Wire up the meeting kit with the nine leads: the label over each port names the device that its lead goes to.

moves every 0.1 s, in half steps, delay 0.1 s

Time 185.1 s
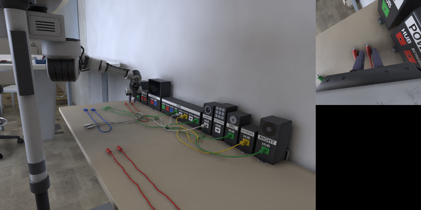C514 R455589609484586548595500531024e392514533

R500508500e503498501
R498502501
hold
hold
R500500500500500500476
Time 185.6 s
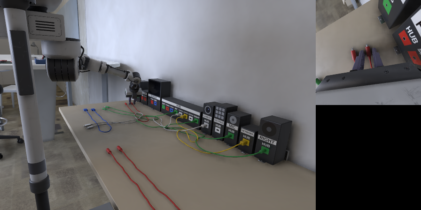C514 R455591609484586548595500531024e393513533

hold
hold
hold
hold
hold
R500496500
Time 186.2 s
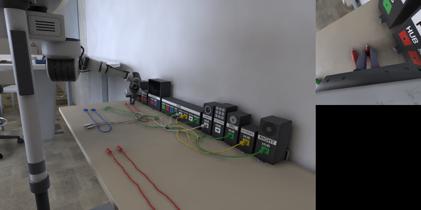C514 R455591609484586548595500531012e392513533

R502480499500506500500
R503462501500518500500
R505458501500538500500
R507462500500556500500e450472485
R507466500502566499500e443474482
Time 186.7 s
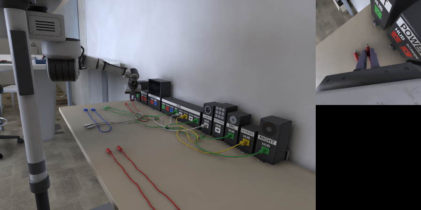C514 R456583609497586551600500506012e386509531

R506466499502568499500e445482481
R503468498502568499500e448496482
R502470499500564500500e455500482
R498482501500556500500e467508487
R499492503502548499500e477520492
